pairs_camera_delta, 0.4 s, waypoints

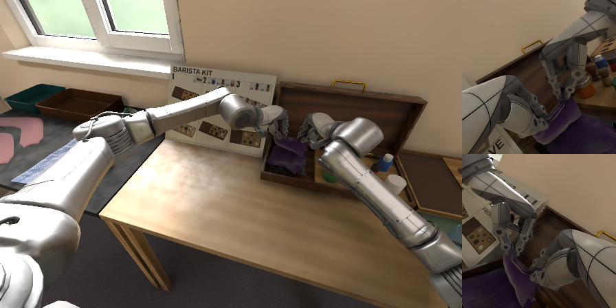R 248 -56 713, -12 39 91, -9 -92 38, 0, tips 17 43 135, 26 56 136, 3 51 135, -11 46 60. L 181 -72 739, 40 54 74, -70 70 -14, 0, tips 17 -40 135, 25 -54 135, 8 -54 136, -11 -47 60. Base. Head 17 41. Camera 549, 0 -75 -66

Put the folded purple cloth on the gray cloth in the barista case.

R: position x=-13 y=+38 z=+0 rotation rx=-1.7 ry=+0.0 rz=+1.1 thumb thumb_x=+3 thumb_y=+26 thumb_z=-11 index index_x=-4 index_y=-16 index_z=-7 middle middle_x=+3 middle_y=-10 middle_z=-5 ring ring_x=+0 ring_y=+0 ring_z=+0 | L: position x=-13 y=+36 z=-1 rotation rx=-1.9 ry=+0.4 rz=+1.1 thumb thumb_x=+4 thumb_y=-28 thumb_z=-11 index index_x=-4 index_y=+13 index_z=-6 middle middle_x=-3 middle_y=+14 middle_z=-8 ring ring_x=+0 ring_y=+0 ring_z=+0 | base forward=+0 left=+0 turn_left=+0.0
